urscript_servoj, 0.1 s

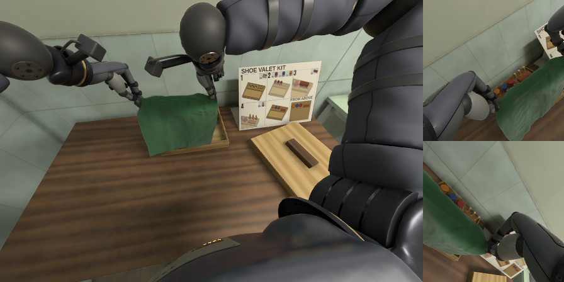R joints 129 38 -107 123 78 -95 85, 478 -175 328, 4 -27 -96, 98 -19 9, 0, tips 15 36 126, 17 48 125, 6 47 125, -10 43 56, -22 42 51. L joints 108 42 -89 112 80 -56 55, 530 35 332, 4 -28 -96, -89 43 -17, 0, tips 13 -39 124, 19 -49 125, 3 -49 125, -10 -43 56, -22 -42 51. Torso joints 676. Base. Head -22 52. Camera 119 -28 580, 57 -23 -79, -38 -92 0
servoj([2.2597, 0.6675, -1.8653, 2.1456, 1.3569, -1.6575, 1.4916]) # right
rq_move(255) # right
set_thumb([0.015, 0.036, 0.126]) # right
set_index([0.017, 0.048, 0.125]) # right
set_middle([0.006, 0.047, 0.125]) # right
set_ring([-0.010, 0.043, 0.056]) # right
set_little([-0.022, 0.042, 0.051]) # right
servoj([1.8856, 0.7345, -1.5611, 1.9471, 1.4003, -0.9725, 0.9664]) # left
rq_move(255) # left
set_thumb([0.013, -0.039, 0.124]) # left
set_index([0.019, -0.049, 0.125]) # left
set_middle([0.003, -0.049, 0.125]) # left
set_ring([-0.010, -0.043, 0.056]) # left
set_little([-0.022, -0.042, 0.051]) # left
set_torso([0.676])
set_base([0.000, 0.000, 0.0000])
set_head([-0.3898, 0.9073])

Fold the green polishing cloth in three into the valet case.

servoj([2.2604, 0.6717, -1.9110, 2.0547, 1.2929, -1.6476, 1.3711]) # right
rq_move(254) # right
set_thumb([0.018, 0.067, 0.113]) # right
set_index([0.020, 0.035, 0.119]) # right
set_middle([0.004, 0.034, 0.118]) # right
set_little([-0.021, 0.042, 0.051]) # right
servoj([1.8467, 0.6705, -1.5524, 1.8398, 1.3821, -0.8999, 0.9518]) # left
set_thumb([0.018, -0.064, 0.113]) # left
set_index([0.020, -0.035, 0.119]) # left
set_middle([0.005, -0.038, 0.119]) # left
set_little([-0.021, -0.041, 0.051]) # left
set_base([0.000, 0.000, -0.0004])
set_head([-0.3888, 0.9073])
